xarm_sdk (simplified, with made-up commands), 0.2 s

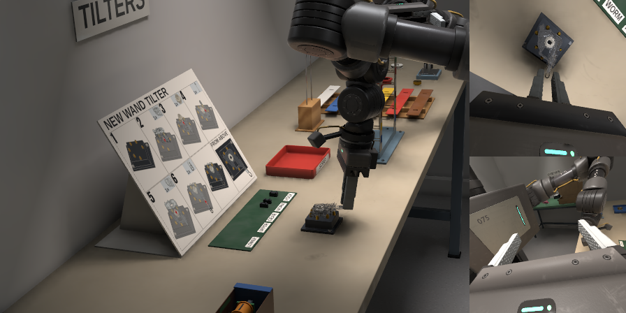R 377 -72 355, -50 86 -7, 87 50 0, 110. L 442 189 46, 12 6 -99, 46 -89 0, 16. Base. Camera -24 1592 672, 43 -84 -33, -90 -44 -6
right.set_servo_cartesian([376.8, -72.2, 354.7, 179.7, -86.0, 120.4])
right.set_gripper_position(850)
left.set_servo_cartesian([442.0, 189.1, 45.6, -180.0, -8.1, 27.1])
left.set_gripper_position(122)
base.move(0.0, 0.0, 0.0)

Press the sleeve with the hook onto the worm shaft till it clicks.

right.set_servo_cartesian([376.4, -72.5, 354.8, 179.5, -86.0, 120.7])
left.set_servo_cartesian([436.8, 187.0, 70.4, -179.8, -9.8, 26.6])
left.set_gripper_position(346)
base.move(0.3, 0.0, 0.0)
